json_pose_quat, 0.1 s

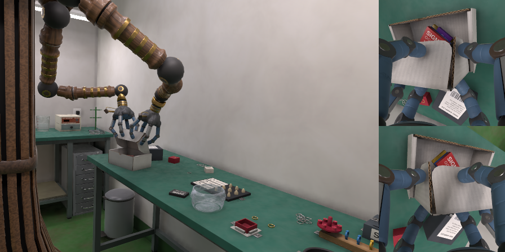R 516 149 984, -28 27 -92, 24 95 21, 75, tips 0 -47 179, 47 0 178, -1 47 179, -47 0 179. L 464 279 984, 0 -39 -92, -83 52 -22, 75, tips 0 47 179, 47 0 178, -1 -48 179, -47 0 179. Base. Camera -51 -1320 1270, 51 85 -12, 86 -51 6
{"right": {"position": [0.516, 0.149, 0.984], "rotation": [0.157, -0.104, -0.974, -0.123], "gripper": 0.075, "thumb": [0.000, -0.047, 0.179], "index": [0.047, 0.000, 0.178], "middle": [-0.001, 0.047, 0.179], "ring": [-0.047, 0.000, 0.179]}, "left": {"position": [0.464, 0.279, 0.984], "rotation": [0.094, 0.457, -0.867, 0.175], "gripper": 0.075, "thumb": [0.000, 0.047, 0.179], "index": [0.047, 0.000, 0.178], "middle": [-0.001, -0.048, 0.179], "ring": [-0.047, 0.000, 0.179]}, "base": [0.000, 0.000, 0.000]}

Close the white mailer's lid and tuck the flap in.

{"right": {"position": [0.504, 0.145, 0.974], "rotation": [0.083, -0.096, -0.981, -0.149], "gripper": 0.074, "middle": [0.000, 0.047, 0.179]}, "left": {"position": [0.452, 0.274, 0.973], "rotation": [0.014, 0.451, -0.876, 0.169], "gripper": 0.074, "index": [0.047, 0.000, 0.179], "middle": [0.000, -0.047, 0.179]}}
